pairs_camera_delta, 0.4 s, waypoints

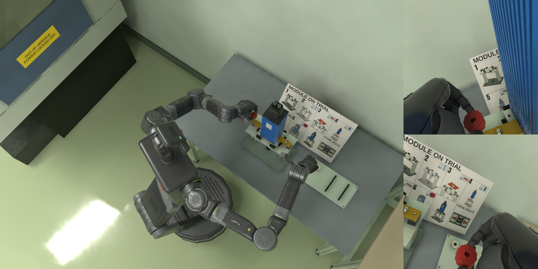R 485 148 1739, 3 29 96, 76 -62 16, 18, tips 15 23 124, 15 66 126, 6 45 63, -10 43 56, -22 42 51. L 269 -103 1877, 45 39 81, -54 83 -11, 16, tips 15 -24 124, 15 -66 125, 6 -45 63, -10 -43 56, -22 -42 51. Base. Camera 2026, -10 -37 -92

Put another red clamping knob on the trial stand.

R: position x=-22 y=-53 z=+2 rotation rx=-0.8 ry=-9.7 rz=-15.2 grip=-15 thumb thumb_x=+1 thumb_y=+9 thumb_z=-2 index index_x=+1 index_y=-9 index_z=-2 middle middle_x=+0 middle_y=+0 middle_z=+0 ring ring_x=+0 ring_y=+0 ring_z=+0 little little_x=+0 little_y=+0 little_z=+0 | L: position x=-1 y=+20 z=+1 rotation rx=+0.3 ry=-0.6 rz=+0.0 grip=-16 thumb thumb_x=+2 thumb_y=-17 thumb_z=-5 index index_x=+2 index_y=+16 index_z=-5 middle middle_x=+0 middle_y=+1 middle_z=+0 ring ring_x=+0 ring_y=+0 ring_z=+0 little little_x=+0 little_y=+0 little_z=+0 | base forward=+0 left=+0 turn_left=+0.0
